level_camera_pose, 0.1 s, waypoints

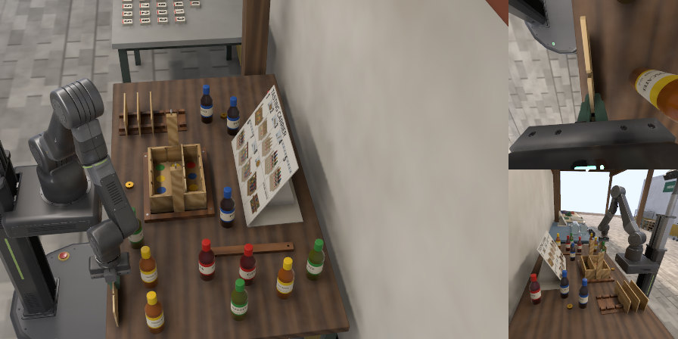R -355 1453 949, -1 100 0, 98 0 19, 5. Base. Camera 1500, 3 71 70, 100 -4 0
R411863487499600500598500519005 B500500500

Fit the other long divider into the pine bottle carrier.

R411859488500600500598500520000 B501500500
